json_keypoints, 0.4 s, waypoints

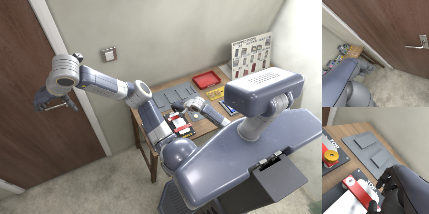R 472 -47 913, 2 0 -100, 96 28 2, 15, tips 18 26 107, 17 68 108, 6 44 74, -10 40 66, -22 40 58. L 422 528 1367, 0 0 -100, -59 -80 0, 96, tips 15 12 123, 21 -106 124, 4 -106 125, -13 -107 122, -28 -104 102. Base. Camera -95 392 1919, 53 -29 -80, -44 -90 4
{"right": {"points": [469.5, -47.0, 1032.7, 454.7, -51.7, 912.4, 488.6, -41.7, 913.0], "thumb": [17.7, 25.6, 106.7], "index": [17.3, 68.1, 108.1], "middle": [6.3, 43.8, 74.0], "ring": [-10.0, 40.0, 66.0], "little": [-21.9, 40.1, 58.2]}, "left": {"points": [422.5, 528.8, 1486.9, 388.1, 481.8, 1367.1, 456.9, 575.1, 1366.8], "thumb": [15.1, 12.0, 123.1], "index": [21.1, -105.7, 124.2], "middle": [4.0, -106.2, 125.3], "ring": [-12.5, -106.9, 121.5], "little": [-28.1, -104.4, 102.2]}, "base": [0.0, 0.0, 0.000]}

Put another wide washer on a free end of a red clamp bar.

{"right": {"points": [487.3, -130.2, 1033.5, 475.1, -141.4, 913.3, 500.7, -116.8, 913.6], "thumb": [17.6, 25.4, 106.7], "middle": [6.3, 43.9, 73.6], "ring": [-10.0, 40.0, 66.1], "little": [-21.5, 39.1, 59.5]}, "left": {"points": [422.9, 528.2, 1487.0, 388.5, 481.3, 1367.1, 457.3, 574.6, 1366.9]}, "base": [-0.1, 0.0, 0.000]}
